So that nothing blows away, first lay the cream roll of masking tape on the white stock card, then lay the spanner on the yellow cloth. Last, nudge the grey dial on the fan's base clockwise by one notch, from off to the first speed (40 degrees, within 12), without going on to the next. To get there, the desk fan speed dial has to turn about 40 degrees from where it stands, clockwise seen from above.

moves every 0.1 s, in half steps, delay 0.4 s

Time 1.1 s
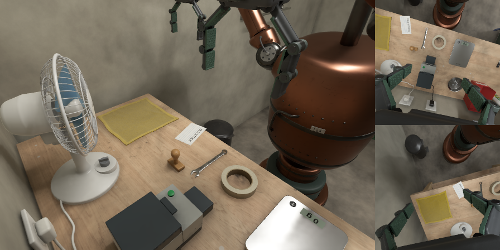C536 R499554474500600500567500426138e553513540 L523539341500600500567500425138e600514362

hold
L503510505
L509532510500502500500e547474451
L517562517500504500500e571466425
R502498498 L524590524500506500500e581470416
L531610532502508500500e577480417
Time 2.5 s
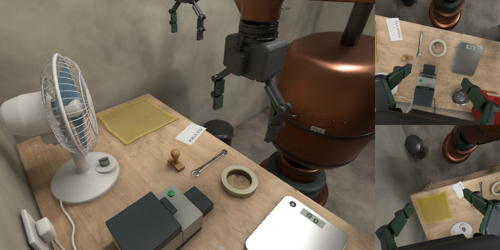C536 R499554474500600500567500426138e553513540 L531571350500600499561500421138e619508341

L525632531502508500500e487530480
L522628526502508500500e482530485
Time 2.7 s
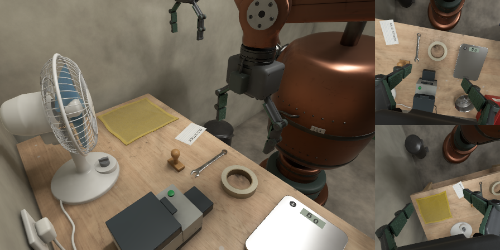C536 R499554474500600500567500426138e553513540 L534582354500600500558500419138e621509338

L519624519e478534486
L512608514e477532490
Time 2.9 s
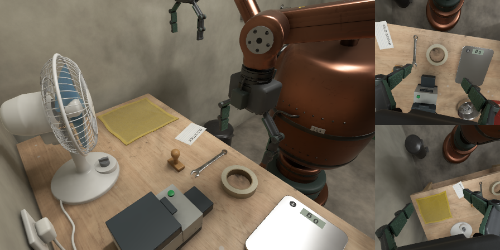C536 R499554474500600500567500426138e553514540 L536593357500600499556499417138e622511336

L507584507
L504554503
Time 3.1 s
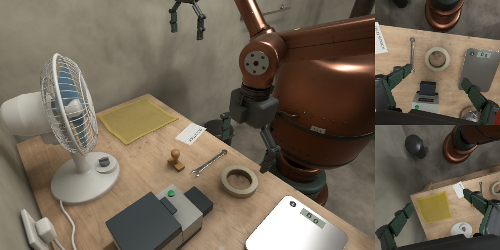C536 R499554474500600500567500426138e553513540 L538604359500600500554499416138e621513334

hold
hold
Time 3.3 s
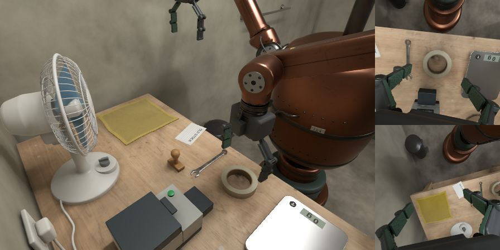C536 R499554474500600500567500426138e553513540 L540615361500600500553500415138e619516333

L502500500
hold
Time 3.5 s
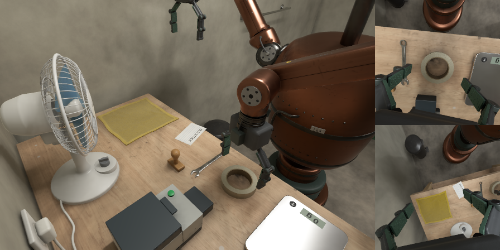C536 R499554474500600500567500426138e553513540 L540622361500600500553500415138e617519332

hold
hold
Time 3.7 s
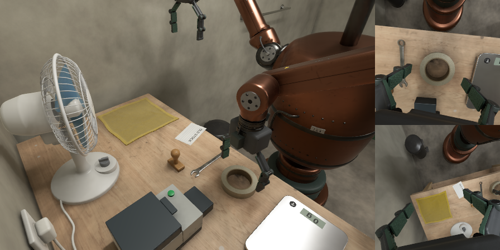C536 R499554474500600500567500426138e553513540 L540624361500600500553500415138e616520332

hold
L500514500
L500530500
L502544500
L500548500500502500482
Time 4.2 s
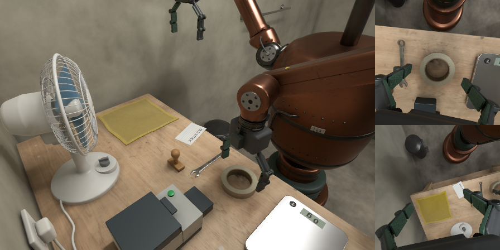C536 R499554474500600500567500426138e553513540 L540624362500600500553500415138e616520332

L500540500
L500532500
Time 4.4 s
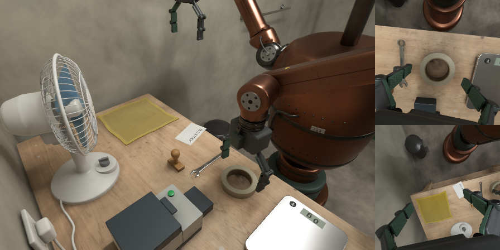C536 R499554474500600500567500426138e553513540 L540625362500600500553500415138e616520331

L500518500
Le497498504
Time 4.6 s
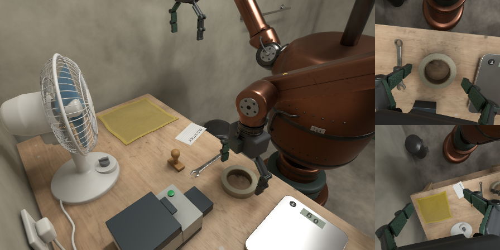C536 R499554474500600500567500426138e553513540 L540629362500600500553500415138e615522331

hold
L502498500500500500477
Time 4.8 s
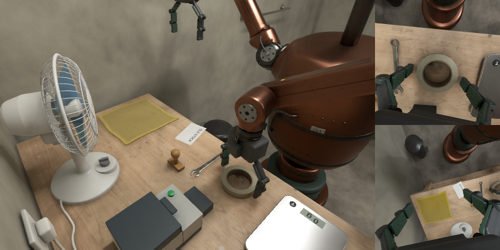C536 R499554474500600500567500426138e553513540 L540632362500600500552500415129e613524331

hold
L500500500
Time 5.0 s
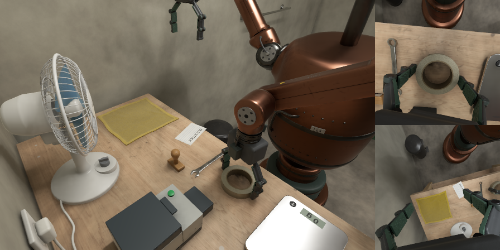C536 R499554474500600500567500426138e553513540 L540634362500600500552500415120e613525331

hold
hold
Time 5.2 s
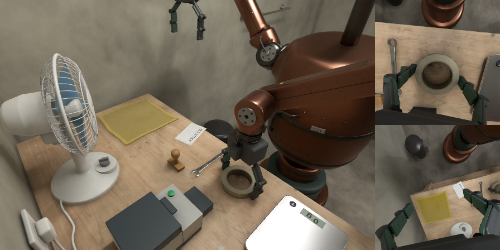C536 R499554474500600500567500426138e553513540 L540634362500600500552500415120e613525331

hold
hold
hold
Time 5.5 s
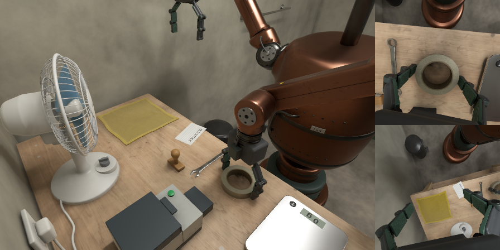C536 R499554474500600500567500426138e553513540 L540634362500600500552500415120e613524331

hold
hold
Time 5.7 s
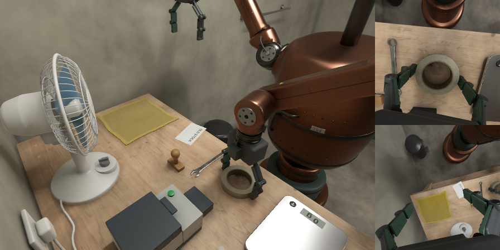C536 R499554474500600500567500426138e553513540 L540634362500600500552500415116e613525331

hold
hold
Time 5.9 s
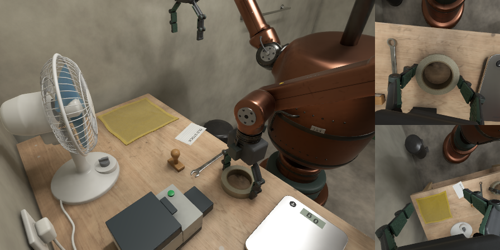C536 R499554474500600500567500426138e553513540 L540634362500600500552500415111e613525331

L502496500
L500484500
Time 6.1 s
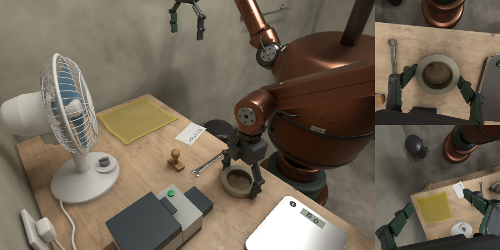C536 R499554474500600500567500426138e553513540 L540634362500600500552500415111e613525331

L500466502
L495446507
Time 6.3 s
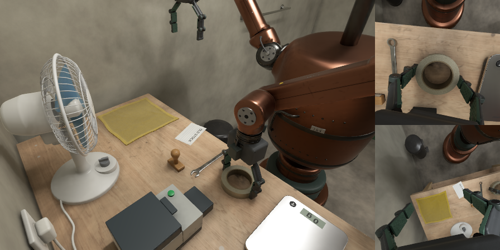C536 R499554474500600500567500426138e553513540 L540634362500600500552500415110e613525331

L494436513
L491442517
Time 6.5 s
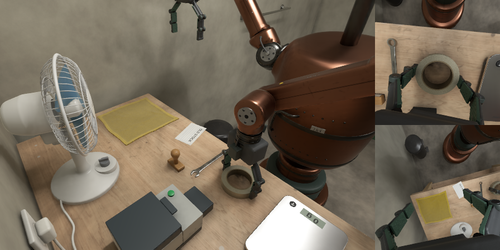C536 R499554474500600500567500426138e553513540 L540634362500600500552500415110e613525331

L491458517
L494476511
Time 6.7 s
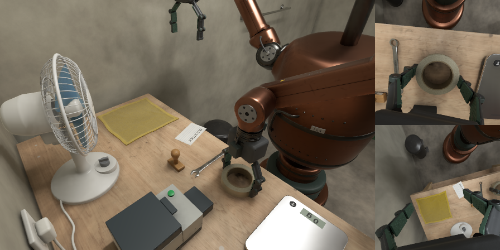C536 R499554474500600500567500426138e553513540 L540631362500600500552500415110e613524331

hold
L500496502
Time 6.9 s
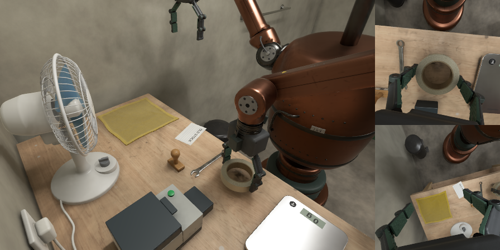C536 R499554474500600500567500426138e553513540 L540626363500600500552500415110e614522332

hold
hold
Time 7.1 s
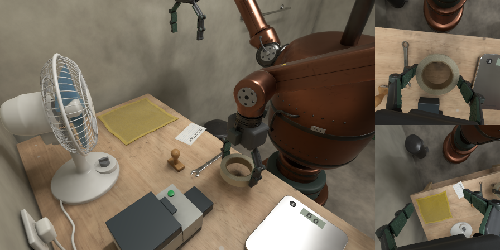C536 R499554474500600500567500426138e553513540 L539622364500600500552500415110e615520333

L488498520e487496518
L475498542e470498534
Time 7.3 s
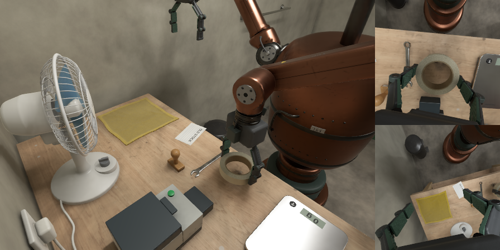C536 R499554474500600500567500426138e553513540 L538622365500600500552500415110e614520333

L455496576e448502554
L441496600e434508570
L432496616e425514583
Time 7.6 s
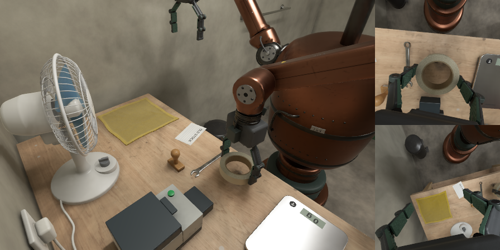C536 R499554474500600500567500426138e553513540 L538622365500600500552500415110e614520333

L429496622500500502500e424520591
L429496624e428526593
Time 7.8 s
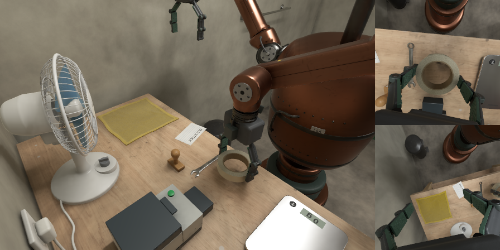C536 R499554474500600500567500426138e553514540 L536621369500600500552500415110e613520335

L429494624e433528598
L429494624e434536603
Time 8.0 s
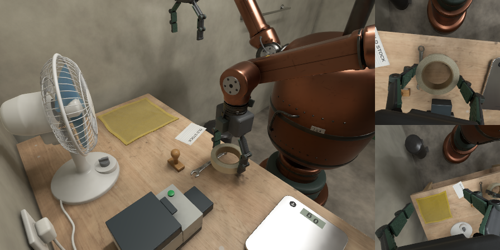C536 R499554474500600500567500426138e553513540 L531621377501600500552500415110e607520341

L429496624e440540608
L429506624e441554610
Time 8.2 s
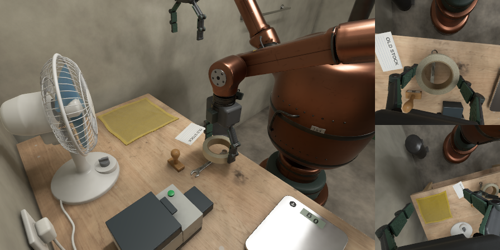C536 R499554474500600500567500426138e553513540 L525621388501600500553499415110e601522348

L432520616e447562611
L446544592e454566596
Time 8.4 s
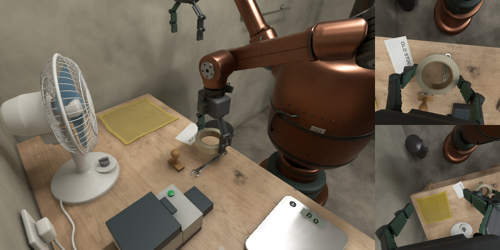C536 R499554474500600500567500426138e553513540 L519621398501600500552499415110e595525356

L463564563
L481566531
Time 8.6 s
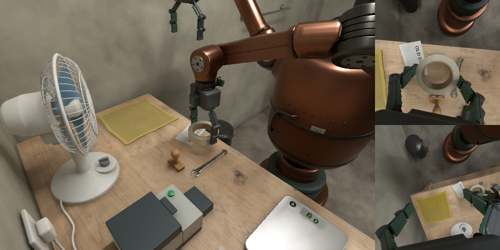C536 R499554474500600500567500426138e553513540 L513620408501600500553499415110e589528366

L492556511502500502528
L498532502
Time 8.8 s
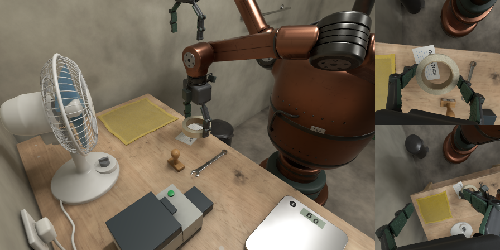C536 R499554474500600500567500426138e553513540 L507622418501600500553499415110e584533375

hold
hold
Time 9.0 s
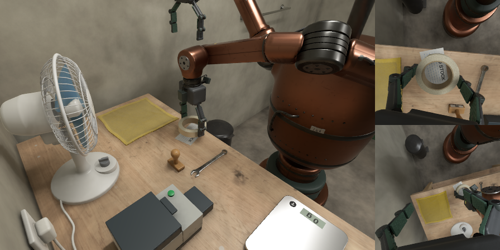C536 R499555474500600500567500426138e553513540 L504628424501600499552499415110e581539383

hold
hold
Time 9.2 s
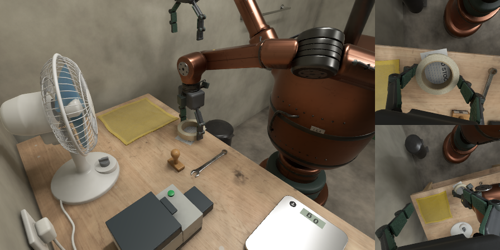C536 R499554474500600500567500426138e553514540 L503632425500600500553500415113e580543384

hold
hold
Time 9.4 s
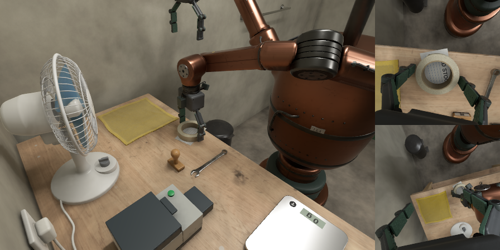C536 R499554474500600500567500426138e553514540 L503633425500600500552500415128e579544384

hold
hold
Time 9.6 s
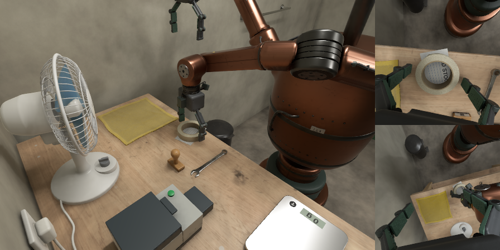C536 R499554474500600500567500426138e553514540 L503634425500600500552500415138e579544384

hold
L502498498
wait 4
L500478500
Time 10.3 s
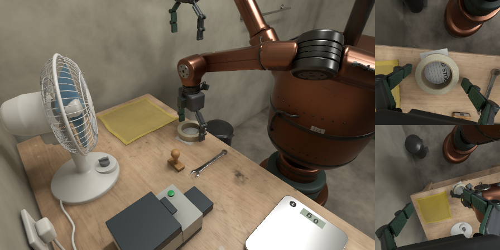C536 R499554474500600500567500426138e553514540 L503633425500600500553500415138e579543384

L502452498
L505416495e516454499
R502502500500500500460 L512394486e524438492
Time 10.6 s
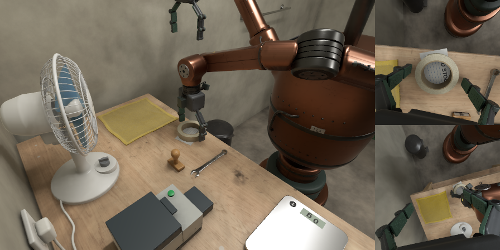C536 R499554474500600500567500426138e553514540 L503633424500600500553500415138e579543384

R498522498500500502460 L524386465
R493548495497500504460 L540392444
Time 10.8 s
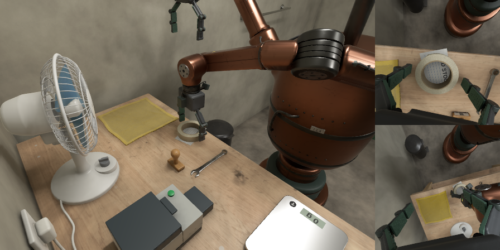C536 R499554474500600500567500426138e553514540 L503632424500600500553500415138e579543384

R486584489495500505460 L558416420
R480610487495500505460 L569438404e561428403
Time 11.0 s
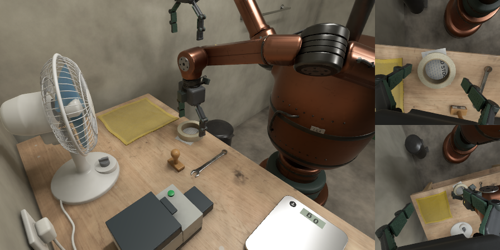C536 R499554474500600500567500426138e553514540 L503625424500600500553500415138e580540383

R478628486495500507460 L576460395e568436398
R479636482495500507460 L579470389e574444399
